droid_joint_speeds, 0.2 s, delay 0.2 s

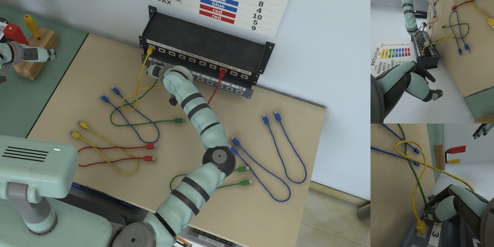R joints 95 49 -75 77 109 -41 -44, 683 -55 106, 59 2 -80, 2 100 4, 3, tips 13 28 104, 14 49 105, 6 38 53. L joints 122 99 -94 120 107 -47 -20, 540 265 245, 63 22 -74, -33 94 0, 13, tips 13 -21 104, 13 -58 105, 6 -36 62. Torso joints 178. Base. Camera 23 -345 1219, 41 11 -91, 33 -94 3

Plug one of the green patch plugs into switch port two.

[-0.02, -0.07, 0.06, -0.16, 0.10, -0.06, -0.14, 1.00, -0.003, -0.005, 0.005, 0.001, 0.003, 0.005, 0.000, 0.000, 0.000, 0.00, -0.01, 0.00, -0.01, 0.00, 0.00, 0.00, 0.84, 0.000, 0.000, 0.000, 0.000, 0.000, 0.000, 0.000, 0.000, 0.000, 0.000, 0.000, 0.000, 0.00]
